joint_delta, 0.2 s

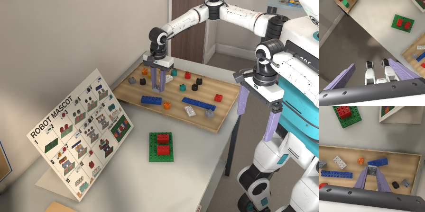R joints 90 73 -99 87 -90 81 -21, 453 -484 89, 0 -1 -100, 57 -82 1, 30. L joints 109 25 -85 108 111 -97 85, 368 60 277, 0 0 -100, 0 -100 0, 128. Torso joints 353. Base. Camera 977 673 1001, -32 -71 -63, -91 42 0

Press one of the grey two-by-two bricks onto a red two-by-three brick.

R498446513515501509522491 L500500500500500500500500 B500500500
